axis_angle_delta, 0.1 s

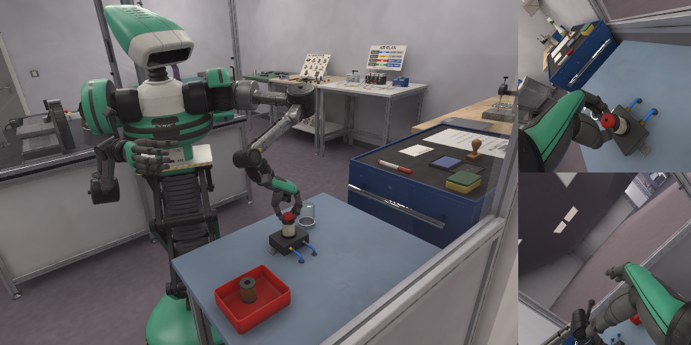R 419 36 353, 16 99 -4, 98 -15 9, 96, tips 15 -12 123, 21 106 124, 4 106 125, -13 107 122, -28 104 102. L 424 330 103, 0 -2 -100, 13 -99 2, 20, tips 15 -30 124, 24 -68 125, 5 -63 124, -10 -43 56, -22 -42 51. Base. Camera 1205 127 611, -90 15 -41, 20 98 -7

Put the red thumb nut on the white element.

right position: 0.1 0.0 0.0; thumb: 0.0 0.0 0.0
left position: -0.1 0.2 0.0; rotation: 0.00 -0.02 -1.00 28.6; gripper: 0.5; thumb: 0.2 -1.8 -0.6; index: -0.2 1.2 -0.3; middle: 0.1 0.5 -0.2; ring: 0.0 0.0 0.0; little: 0.0 0.0 0.0
base: 0.0 0.0 0.0
